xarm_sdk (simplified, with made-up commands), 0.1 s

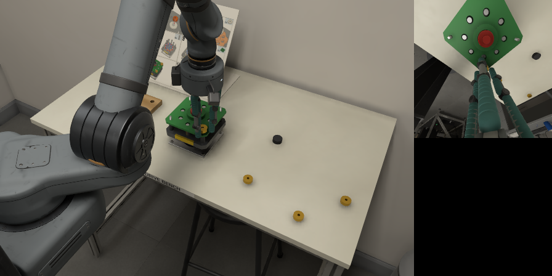R 501 -82 108, 0 0 -100, 100 -1 0, 31. Base. Camera -146 -461 781, 63 36 -69, 49 -87 0
arm.set_servo_cartesian([501.0, -82.0, 107.8, 179.9, 0.1, 89.7])
arm.set_gripper_position(207)
base.move(0.0, 0.0, 0.0)

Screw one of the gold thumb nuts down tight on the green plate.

arm.set_servo_cartesian([501.5, -81.1, 107.8, 179.9, 0.1, 118.2])
